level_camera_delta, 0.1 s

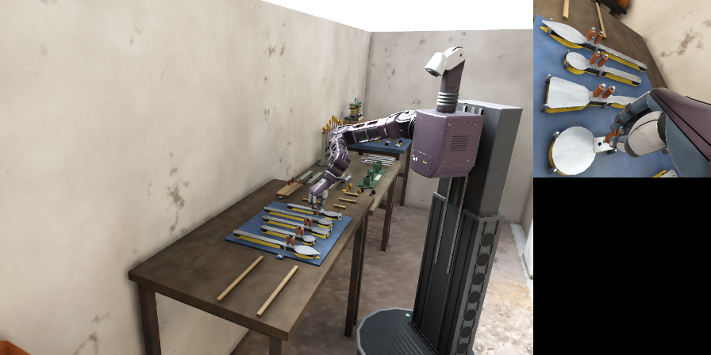R 211 567 1302, 0 100 0, -92 0 -38, 3, tips 12 32 105, 21 48 106, 5 47 105, -8 35 47, -18 35 43. Base. Camera 1462, 0 32 95, 100 -1 0

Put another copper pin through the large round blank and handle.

R500503500500500500497t504514495i497490496m500494497r499501500l501499501 B500500500
